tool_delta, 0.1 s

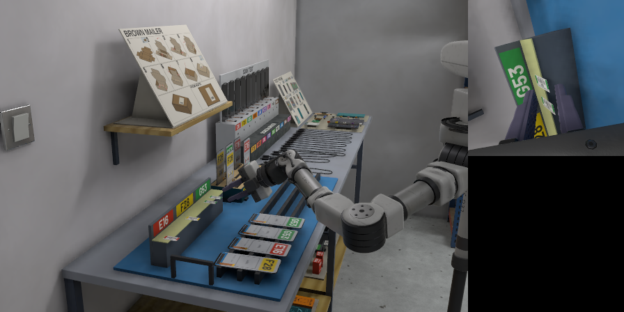R -19 531 1396, -81 50 30, 47 86 -18, 24. Camera 632, 0 28 96, 100 1 0

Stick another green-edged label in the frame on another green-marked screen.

R500501510500499499500
